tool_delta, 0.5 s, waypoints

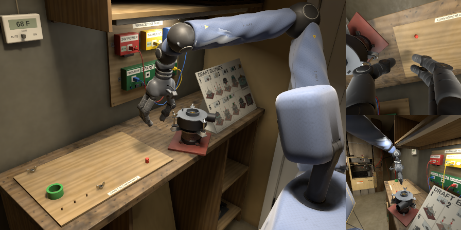R -47 485 1012, -14 98 13, -83 -5 -55, 40, tips 0 -32 177, 15 31 178, -15 30 178. Base. Camera 654, 2 42 91, 100 -4 0

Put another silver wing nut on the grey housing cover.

R502670562498494501501t500501500i500500500m500499500 B500500500
